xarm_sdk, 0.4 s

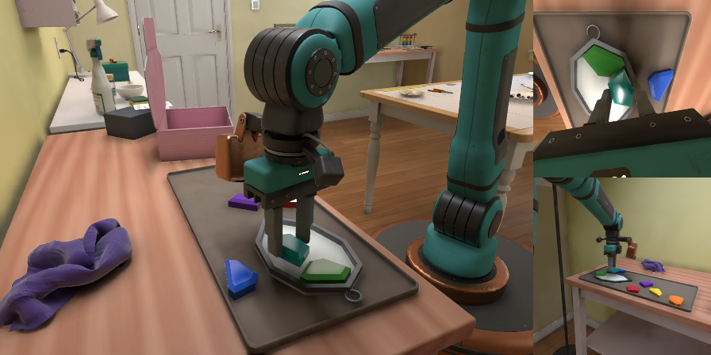R 720 -66 51, 0 0 -100, 99 -17 0, 38. Camera 1039 199 326, -66 -63 -40, -69 73 -1
arm.set_servo_cartesian([720.2, -66.2, 51.2, 179.8, 0.0, 80.3])
arm.set_gripper_position(293)

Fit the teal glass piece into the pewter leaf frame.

arm.set_servo_cartesian([720.8, -64.9, 50.0, 179.8, -0.1, 79.9])
arm.set_gripper_position(248)
